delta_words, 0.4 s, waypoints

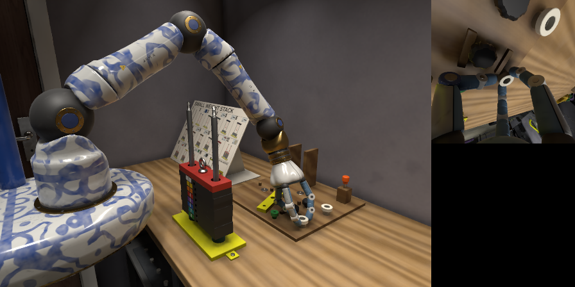R 210 395 649, 26 89 -37, 50 -46 -74, 27, tips 0 -20 132, 20 9 151, -20 9 151. Base. Camera 431, -1 28 96, 100 3 0

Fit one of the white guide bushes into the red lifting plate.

R left 1 up 12 tipaway 0 close 15t500500501i487497496m512497496 B500500500
